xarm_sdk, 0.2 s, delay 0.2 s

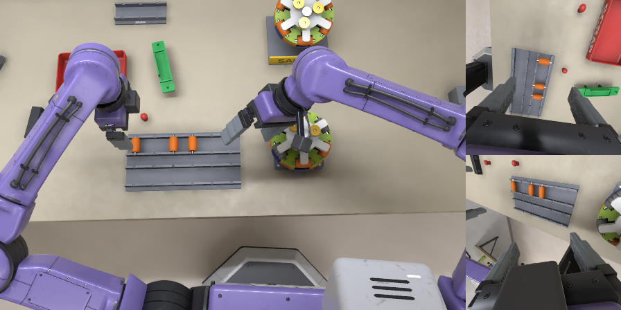R 413 114 198, -22 51 -83, 30 -77 -56, 94. L 438 365 175, 0 0 -100, 100 7 0, 94. Base. Camera 142 132 963, 29 1 -96, 5 -100 0
right.set_servo_cartesian([412.5, 114.0, 198.3, -145.9, 1.1, 21.8])
right.set_gripper_position(850)
left.set_servo_cartesian([438.1, 364.8, 174.8, 179.9, 0.1, 94.2])
left.set_gripper_position(850)
base.move(0.0, 0.0, 0.0)

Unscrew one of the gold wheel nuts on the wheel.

right.set_servo_cartesian([455.9, 47.3, 175.5, -168.3, 4.0, 9.8])
left.set_servo_cartesian([438.0, 364.7, 174.9, 179.9, 0.0, 94.2])
base.move(0.1, 0.0, 0.0)
